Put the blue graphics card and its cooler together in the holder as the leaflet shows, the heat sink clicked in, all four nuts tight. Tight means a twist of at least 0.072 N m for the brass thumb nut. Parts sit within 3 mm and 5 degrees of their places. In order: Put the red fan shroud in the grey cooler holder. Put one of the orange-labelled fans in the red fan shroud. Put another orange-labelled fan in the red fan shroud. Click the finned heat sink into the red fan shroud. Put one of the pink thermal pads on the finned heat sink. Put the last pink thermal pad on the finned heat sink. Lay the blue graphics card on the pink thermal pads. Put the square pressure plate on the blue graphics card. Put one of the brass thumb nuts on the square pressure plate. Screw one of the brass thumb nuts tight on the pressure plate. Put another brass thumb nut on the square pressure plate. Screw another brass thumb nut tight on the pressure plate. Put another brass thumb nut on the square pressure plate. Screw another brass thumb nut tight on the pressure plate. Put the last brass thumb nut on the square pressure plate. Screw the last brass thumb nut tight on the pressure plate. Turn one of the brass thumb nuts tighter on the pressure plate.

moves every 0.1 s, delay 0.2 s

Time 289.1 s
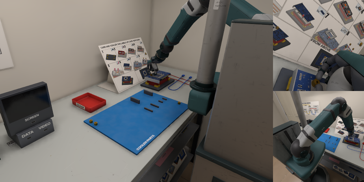C526 R528604528500600500453500588001t513535606i520558608m507544571e575490448

Rt505502499i500499499
Rt505498499i499504499
Rt505497500i499505500
Rt502497500
hold
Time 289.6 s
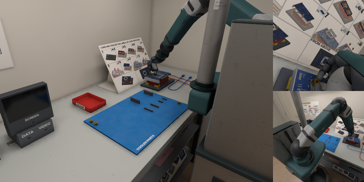C526 R528604527500600500453500588002t517534606i519559608m507544571e575490448

Rt499499500
Rt499500500
hold
Rt500499501i500501500m500500503
Rt499499501m499500504
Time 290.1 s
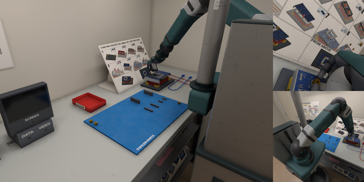C526 R528604527500600500453500588007t518531606i518562608m507544571e575491448

Rt499502501i500496500
Rt499505500i500495500
Rt500505500i500495500
Rt501501500i501495500
Rt500498499i500499499
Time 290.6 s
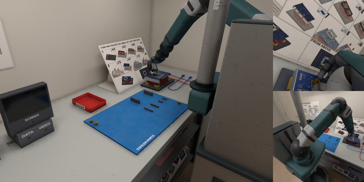C526 R528604527500600500453500588005t517532607i518560608m506544574e575490448

Rt501501498i501497498m500500499
Rt500504497i500496497m500500497
hold
Rm500500497
Ri501496498m500500497
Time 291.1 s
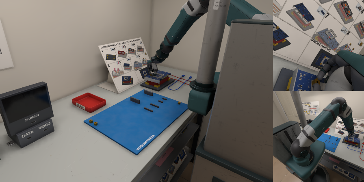C526 R528604527500600500453500588003t518533606i519558608m506544573e575491448

Rm500500497
Rm500500497
Rt500503499m500500497
hold
